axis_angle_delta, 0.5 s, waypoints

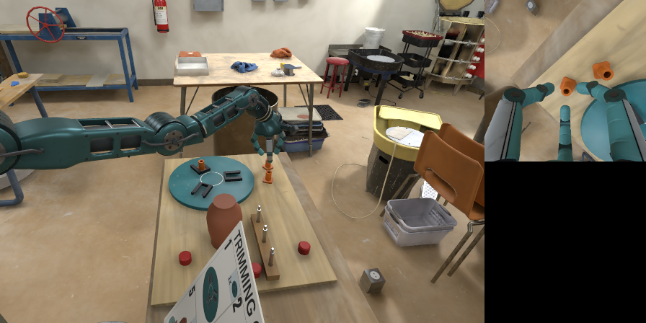R 773 -12 72, 14 -3 -99, -97 19 -14, 42, tips 0 -29 153, 26 15 152, -25 15 152. Base. Camera 147 -601 608, 54 63 -56, 77 -63 3

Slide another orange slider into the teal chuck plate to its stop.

position: 0.0 0.1 -2.8; gripper: 1.6; thumb: 0.0 1.3 0.0; index: -1.3 -0.7 0.0; middle: 1.2 -0.7 0.0
base: 0.0 0.0 0.0
